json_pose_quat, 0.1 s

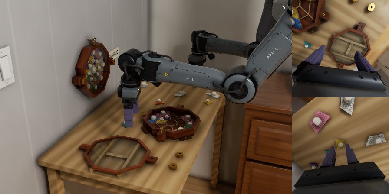R 336 -529 58, 0 0 -100, 49 87 0, 34. L 556 110 138, 0 0 -100, 0 100 0, 94. Base. Camera 341 1192 719, 14 -90 -42, -99 -15 0
{"right": {"position": [0.336, -0.529, 0.058], "rotation": [0.000, 0.253, 0.967, 0.001], "gripper": 0.034}, "left": {"position": [0.556, 0.110, 0.138], "rotation": [0.000, 0.000, -1.000, 0.000], "gripper": 0.094}, "base": [0.000, 0.000, 0.000]}

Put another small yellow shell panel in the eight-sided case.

{"right": {"position": [0.336, -0.530, 0.052]}, "left": {"position": [0.556, 0.109, 0.138]}}
